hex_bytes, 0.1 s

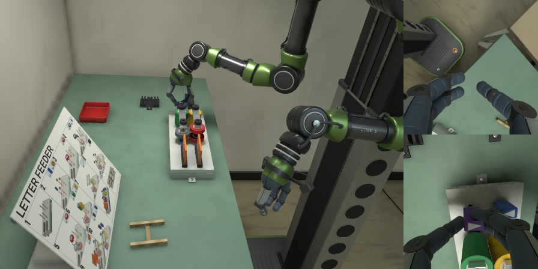R -33 672 1236, 1 100 0, 99 -1 11, 14, tips 0 -16 143, 12 9 144, -12 22 147. L 219 595 591, 0 100 0, -72 0 -69, 17, tips 0 17 145, 12 -17 147, -12 -16 146. Base. Camera 773, 5 55 83, 100 -9 0

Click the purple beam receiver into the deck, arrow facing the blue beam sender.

8067FC7FF7D47E47D4FFF800800800800800800800800800800800800800800800DD2800800800800800800800800800800800800
